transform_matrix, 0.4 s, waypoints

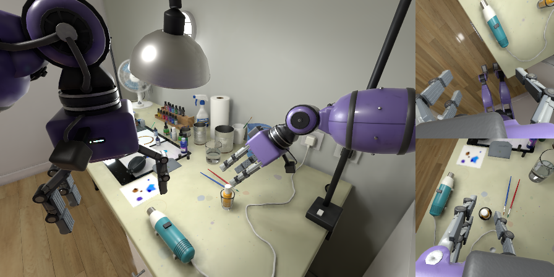R 625 -293 158, 44 43 -79, 46 -86 -22, 48. L 488 15 275, 0 0 -100, 0 -100 0, 128. Head -22 27. Camera 217 -34 514, 83 -33 -45, -37 -93 0
right matrix: 0.774 0.456 0.440 0.625 0.262 -0.863 0.433 -0.293 0.577 -0.219 -0.787 0.158; gripper: 0.048
left matrix: 1.000 0.002 0.000 0.488 0.002 -1.000 0.000 0.015 0.000 0.000 -1.000 0.275; gripper: 0.128
head: -0.382 0.472

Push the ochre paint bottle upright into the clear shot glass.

right matrix: 0.773 0.465 0.433 0.616 0.266 -0.856 0.443 -0.301 0.576 -0.227 -0.785 0.173; gripper: 0.046
left matrix: 1.000 0.001 0.000 0.488 0.001 -1.000 0.000 0.015 0.000 0.000 -1.000 0.275
